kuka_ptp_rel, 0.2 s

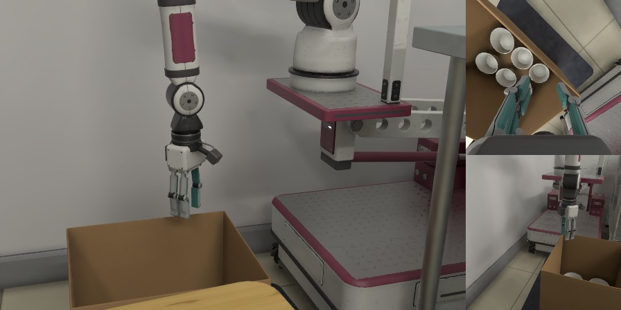R joints -13 59 1 124 13 -3 48, 726 92 395, -1 0 -100, -74 -68 1, 50. Torso joints 128. Camera 979 1239 909, -28 -90 -32, -96 29 1

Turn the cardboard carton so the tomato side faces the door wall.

PTP_REL {A1 -1.65, A2 -0.03, A3 1.50, A4 1.93, A5 5.74, A6 -2.09, A7 5.32}
